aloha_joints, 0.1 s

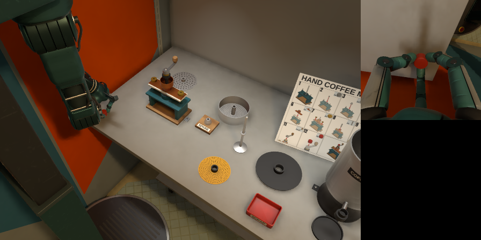R joints -66 3 82 -40 -80 -95, 275 270 798, 0 0 -100, -97 24 0, 22, tips 0 -19 152, 17 10 153, -17 10 152. Torso joints 790. Base. Camera -157 -611 1774, 48 45 -75, 67 -74 -2
[-1.158, 0.060, 1.427, -0.703, -1.395, -1.650, 0.15, 0.000, -0.019, 0.152, 0.017, 0.010, 0.153, -0.017, 0.010, 0.152, 0.790, 0.000, 0.000, 0.000]

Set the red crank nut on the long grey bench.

[-1.160, 0.074, 1.316, -0.713, -1.313, -1.588, 0.05, 0.000, -0.009, 0.148, 0.003, 0.002, 0.146, -0.003, 0.002, 0.145, 0.790, 0.000, 0.000, 0.000]
